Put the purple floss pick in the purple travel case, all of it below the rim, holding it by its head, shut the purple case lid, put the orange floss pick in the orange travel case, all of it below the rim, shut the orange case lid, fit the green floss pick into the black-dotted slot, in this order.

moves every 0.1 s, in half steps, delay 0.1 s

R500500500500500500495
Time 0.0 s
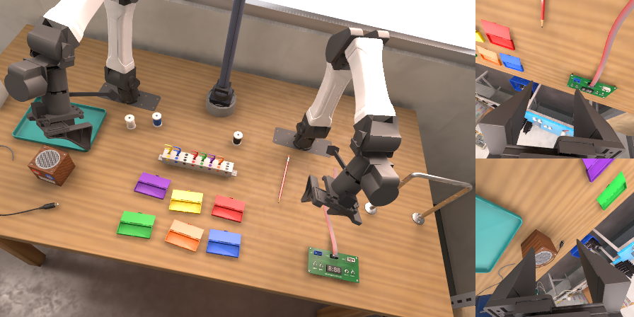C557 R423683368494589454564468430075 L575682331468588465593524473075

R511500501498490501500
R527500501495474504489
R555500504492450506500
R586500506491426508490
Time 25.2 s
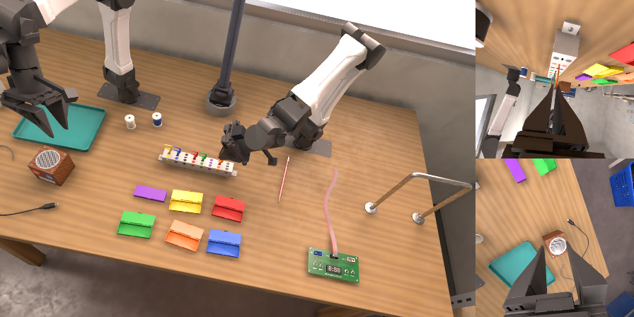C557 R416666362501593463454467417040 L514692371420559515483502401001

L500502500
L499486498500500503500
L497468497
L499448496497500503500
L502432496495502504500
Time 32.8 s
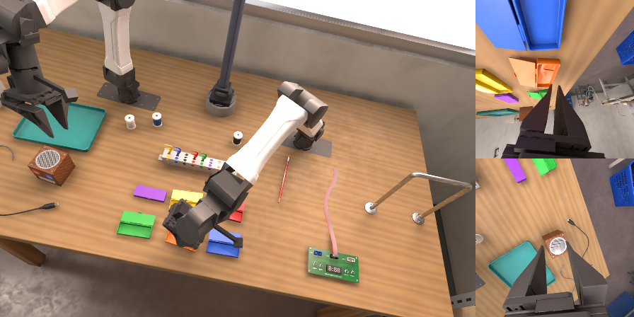C557 R416666362501593463454467417040 L490704311439579496473474407011

hold
hold
L501512502501502502500
L507534502504502499500
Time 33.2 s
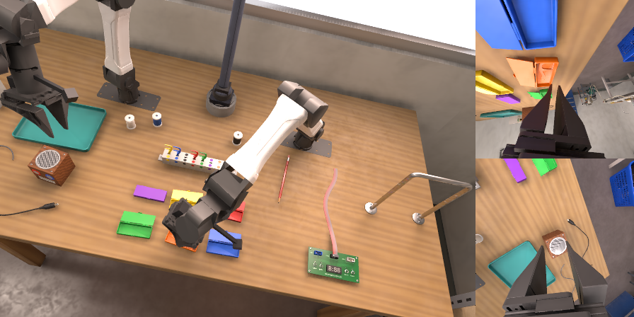C557 R416666362501593463454467417040 L490704311439579496472474408011

L506544501
L504544499
L507540499
hold
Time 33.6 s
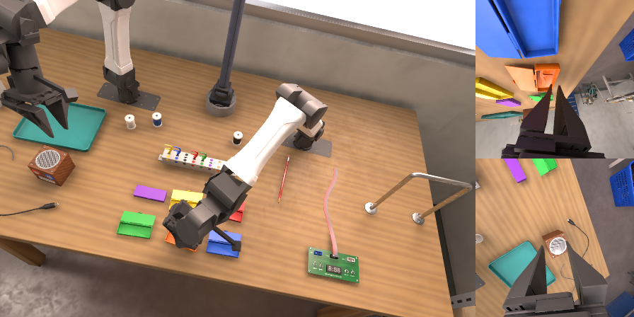C557 R416666362501593463454467417040 L490708311438579497471474408011

hold
hold
L504520502503500497489
hold
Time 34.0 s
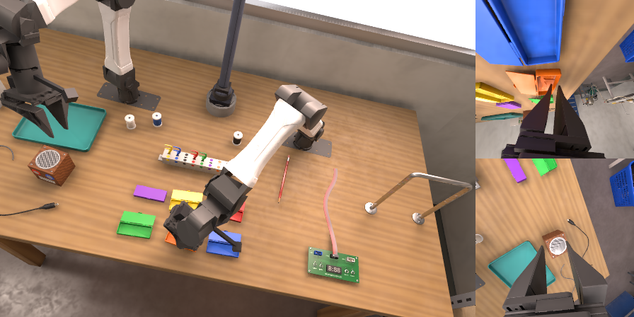C557 R416666362501593463454467417040 L491708311438579497471474408001

hold
hold
L505518503500500497500
L503496503493502501500
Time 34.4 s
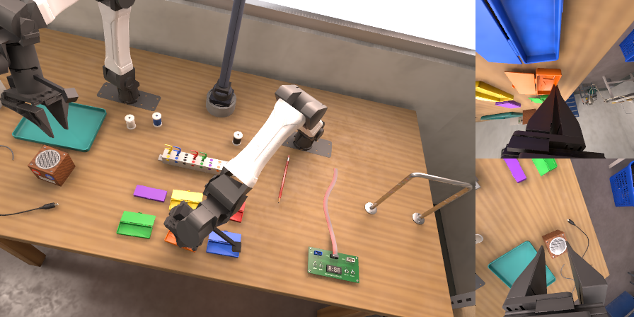C557 R416666362501593463454467417040 L490708311438579497471474408001

L500476503478502505500
L501470504459502510500
L502468506443500516500
L505466509429500520500
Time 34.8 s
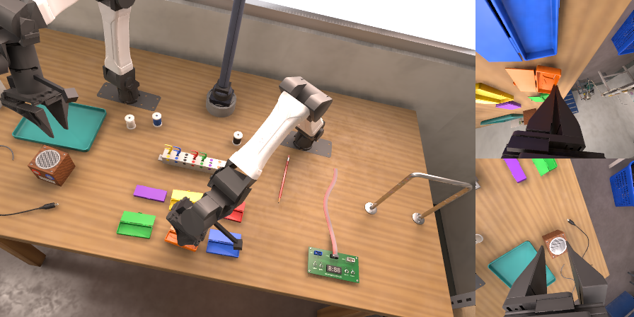C557 R416666362501593463454467417040 L490705312434574484473457414001

L506466511422500526500
L505470512427498525500
L505474512440498521500
hold
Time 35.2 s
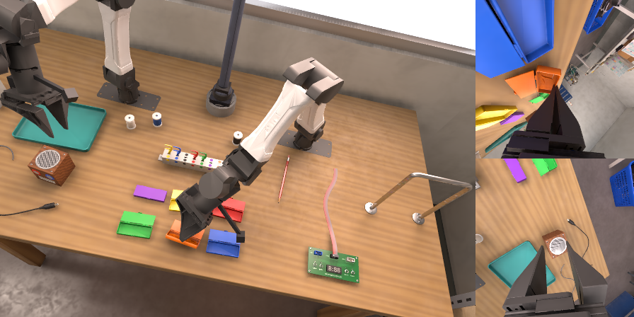C557 R416666362501593463454467417040 L491703314426552457481423439001

L501486502491500505500
L499500493528500493500
L495514488557500484500
L495520488575500477500
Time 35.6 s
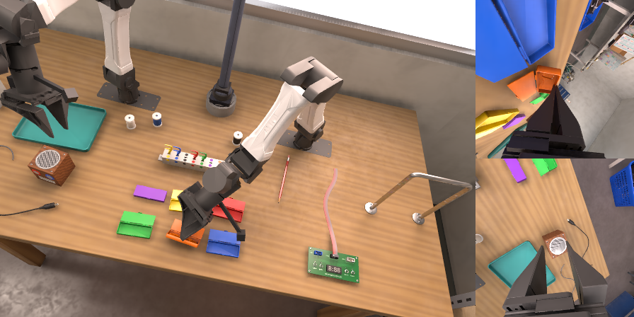C557 R416666362501593463454467417040 L491703313428558462479429432001

L498526488580500475500
L503530495580500475500
L506532498578498474500
L507526499564498480500
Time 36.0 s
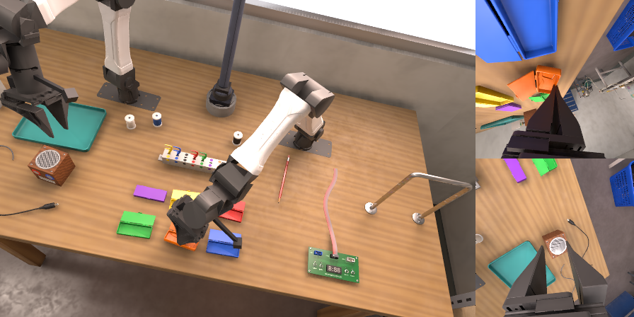C557 R416666362501593463454467417040 L490706311437578493472469409001

L508526504551498483500
L508520504534498490500
L507516505520498493510
hold
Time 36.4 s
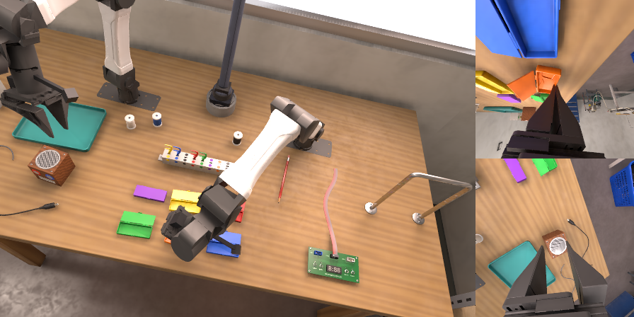C557 R416666362501593463454467417040 L491708311442581510471490405010

hold
L502510499
L502506499
L500484497498498501500
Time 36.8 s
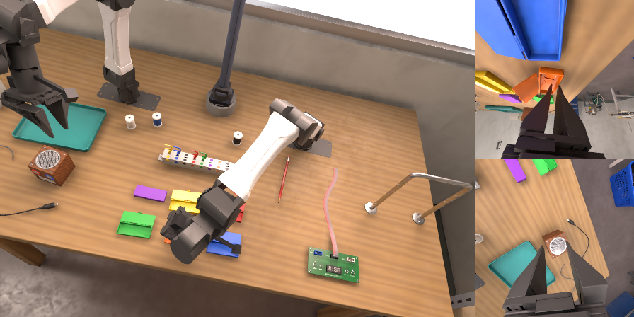C557 R416666362501593463454467417040 L491708312443582511471492405011

L501462494495498504514
L506438495493498504500
L512418498491496502527
L511420507497498503500
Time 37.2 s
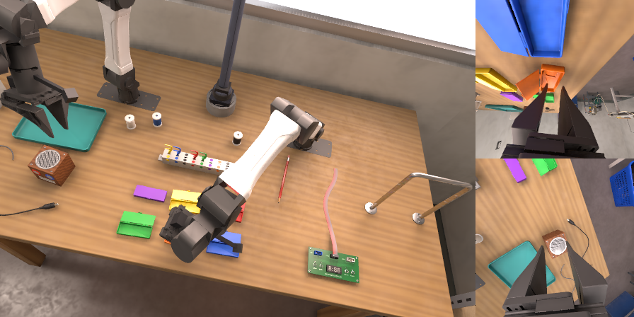C557 R416666362501593463454467417040 L493703312443582510471491405040

L508434516503498503530
L509456526511500501500
L512468529513498500500
L506474523510500499500
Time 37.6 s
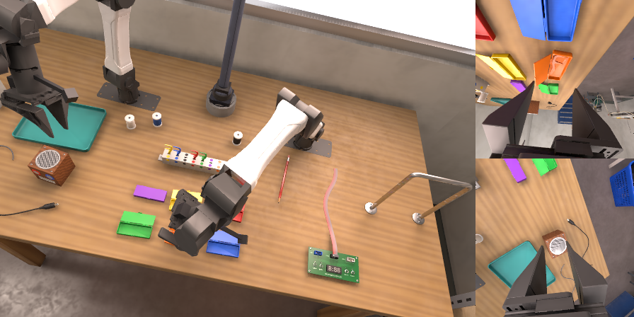C557 R416666362501593463454467417040 L494698317445582515471498404070

hold
hold
hold
L492514506503500500500
L489546512504502499500
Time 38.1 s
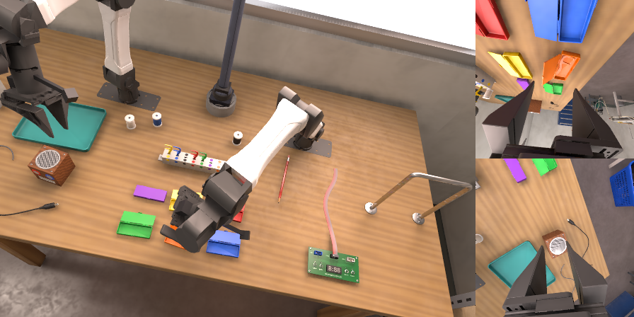C557 R416666362501593463454467417040 L495698318445582516471499404070

L489570512506502498500
L490584513
L492580512
L496564511507502496500
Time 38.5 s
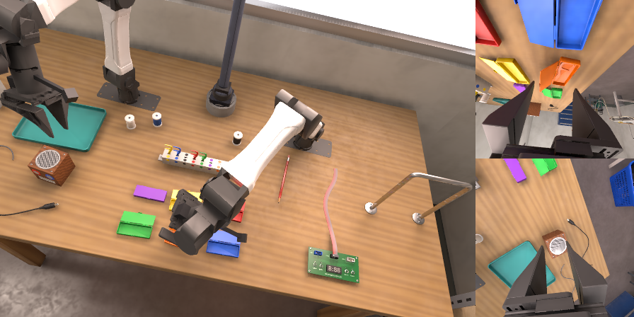C557 R416666362501593463454467417040 L493706318445582517470500404070

L496542508
hold
L499520508504500499494
hold
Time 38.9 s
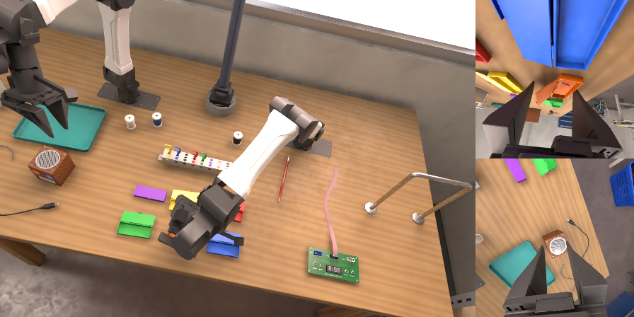C557 R416666362501593463454467417040 L493710318446582518470501405070

hold
hold
L499520508504502499489
L501514502
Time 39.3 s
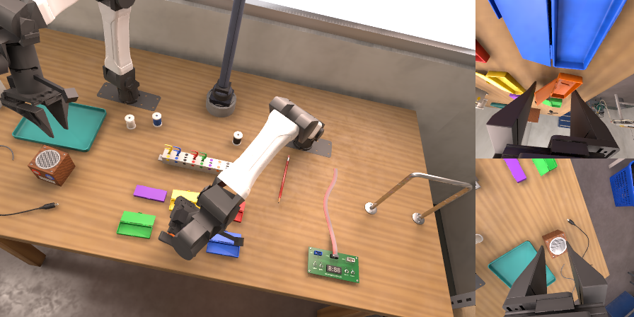C557 R416666362501593463454467417040 L493710318446582517470500405054

L503510495504502499489
L502508493
L502508490503500500495
L503508487
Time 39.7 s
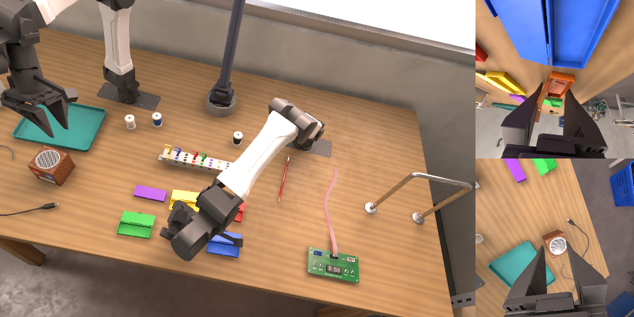C557 R416666362501593463454467417040 L493710317446582518469501405037

L502508490
hold
L499498496
L493466501498500501500
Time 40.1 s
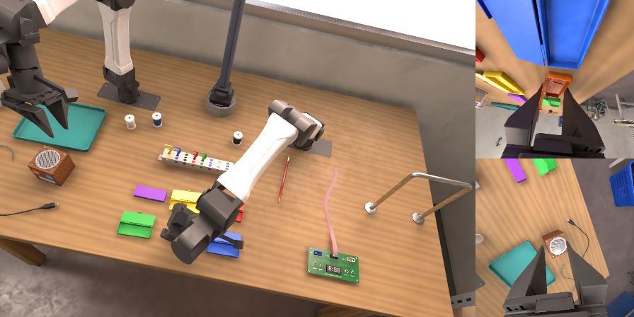C557 R416666362501593463454467417040 L493710316445582518470501405037

L487434503497500503500
L490428503
L493432504
L494448502
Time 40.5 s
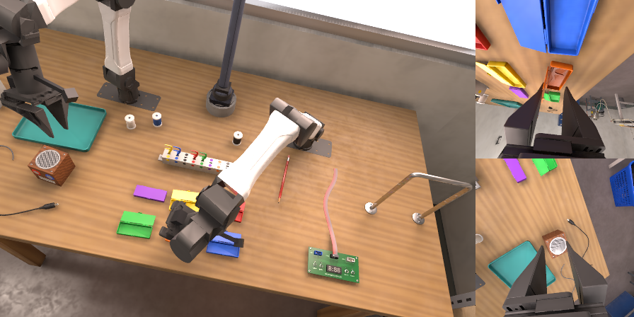C557 R416666362501593463454467417040 L492704317446582518470501405037

hold
hold
hold
L495478497493500504500
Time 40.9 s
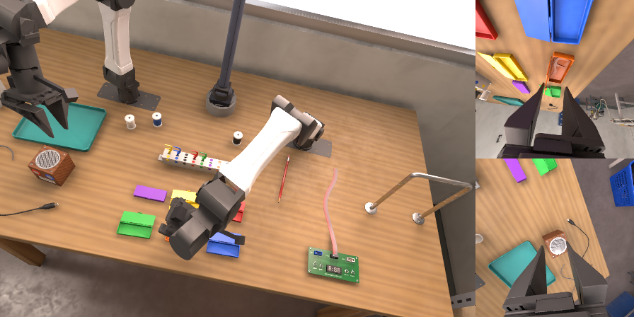C557 R416666362501593463454467418040 L492701317446582518470501405037

L496482495490500503500
L494486492485500504500
L495494491483498504500
L497500490481498505500
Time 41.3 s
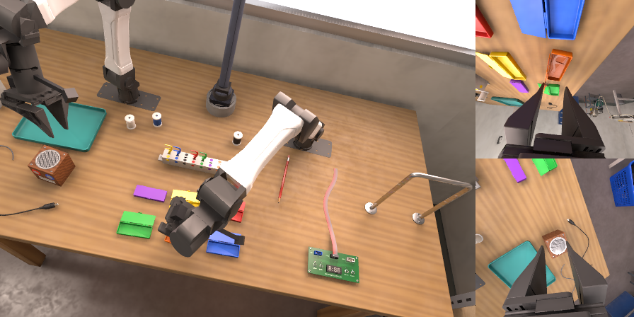C557 R416666362501593463454467417040 L491700315444582513470495405037

L497502490480498507493
L494502487477500506500
L494500484475500508494
L493500482475500508500
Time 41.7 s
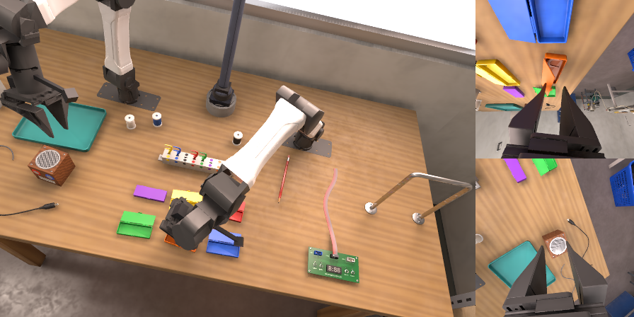C557 R416666362501593463454467417040 L491702313441581503471483406026

L496502485480500507500
L494502489
L495504494
L497516500497502500500
